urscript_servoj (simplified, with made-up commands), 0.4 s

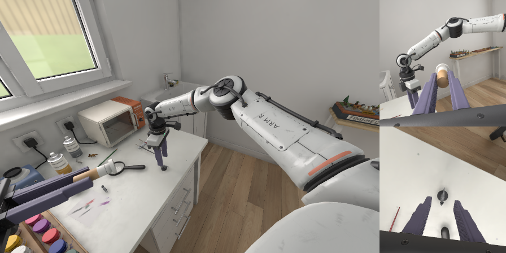R joints 98 17 -132 52 -57 65 163, 608 -216 72, 0 0 -100, -67 74 0, 48. L joints 38 49 -41 107 -40 51 -72, 430 28 316, 0 -100 0, -100 0 0, 22. Torso joints 333. Base. Head -35 34. Camera 143 -51 581, 68 -47 -56, -57 -82 0
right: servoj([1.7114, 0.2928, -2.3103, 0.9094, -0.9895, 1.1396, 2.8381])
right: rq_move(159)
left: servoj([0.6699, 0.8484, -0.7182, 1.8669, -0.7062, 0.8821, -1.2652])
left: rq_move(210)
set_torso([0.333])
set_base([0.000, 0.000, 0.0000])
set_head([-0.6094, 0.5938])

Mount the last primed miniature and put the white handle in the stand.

right: servoj([1.6984, 0.2974, -2.2966, 0.9128, -1.0106, 1.1304, 2.8543])
left: servoj([0.6714, 0.8474, -0.7171, 1.8673, -0.7066, 0.8824, -1.2646])
left: rq_move(255)
set_torso([0.332])
set_base([0.000, 0.000, 0.0001])
